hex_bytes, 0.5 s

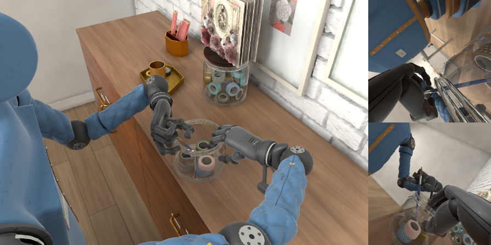R 72 624 596, -49 77 41, -59 -64 50, 21, tips 17 25 124, 25 64 125, 6 61 125, -15 71 121. L -17 574 581, 77 6 -64, 64 -12 76, 15, tips 17 -24 108, 26 -66 109, 6 -43 72, -13 -40 63. Camera 1514, -2 65 76, 100 3 0

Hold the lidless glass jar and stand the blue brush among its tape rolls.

800800800800800800B977F477C80F80184D80B80084C8118018247FF7C58086D0800800800C097FC85380480F7AC80080080180E8037F981B
